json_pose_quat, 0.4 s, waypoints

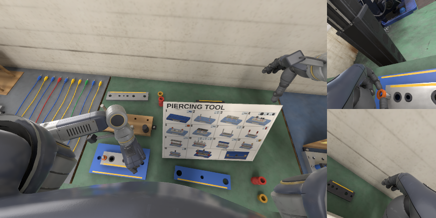R 432 -300 326, 0 0 -100, 100 0 0, 96, tips 15 -12 123, 21 106 124, 4 106 125, -13 107 122, -28 104 102. L 162 144 67, 0 0 -100, 86 50 0, 9, tips 18 -28 106, 18 -60 108, 7 -44 68, -10 -42 60, -21 -41 54. Base. Head 8 62. Camera 96 9 693, 46 7 -88, 14 -99 0
{"right": {"position": [0.432, -0.300, 0.326], "rotation": [0.001, -0.707, -0.707, 0.001], "gripper": 0.096, "thumb": [0.015, -0.012, 0.123], "index": [0.021, 0.106, 0.124], "middle": [0.004, 0.106, 0.125], "ring": [-0.013, 0.107, 0.122], "little": [-0.028, 0.104, 0.102]}, "left": {"position": [0.162, 0.144, 0.067], "rotation": [0.000, -0.499, -0.867, 0.002], "gripper": 0.009, "thumb": [0.018, -0.028, 0.106], "index": [0.018, -0.060, 0.108], "middle": [0.007, -0.044, 0.068], "ring": [-0.010, -0.042, 0.060], "little": [-0.021, -0.041, 0.054]}, "base": [0.000, 0.000, 0.000], "head": [0.139, 1.081]}

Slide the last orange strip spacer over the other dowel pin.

{"right": {"rotation": [0.001, -0.707, -0.707, 0.000]}, "left": {"position": [0.160, 0.143, 0.061], "gripper": 0.006, "thumb": [0.018, -0.029, 0.106], "index": [0.019, -0.057, 0.106], "middle": [0.007, -0.044, 0.067], "little": [-0.021, -0.041, 0.055]}, "base": [-0.001, 0.000, 0.000], "head": [0.137, 1.071]}
